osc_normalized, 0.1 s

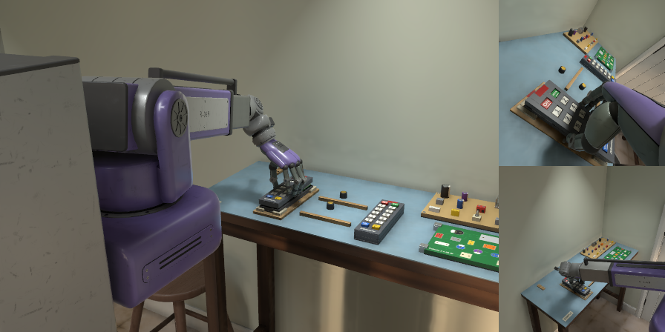R 645 62 40, 2 2 -100, 2 -100 -2, 52, tips 15 12 123, 21 80 123, 5 80 123, -12 80 119, -28 76 108. Base. Camera -459 -572 559, 78 53 -34, 56 -83 -3

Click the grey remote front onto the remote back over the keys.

[-0.003, -0.005, 0.001, 0.000, 0.000, 0.000, 0.19, 0.000, 0.000, 0.000, 0.000, 0.000, 0.000, 0.000, 0.000, 0.000, 0.000, 0.000, 0.000, 0.000, 0.000, 0.000, 0.000, 0.000, 0.000]
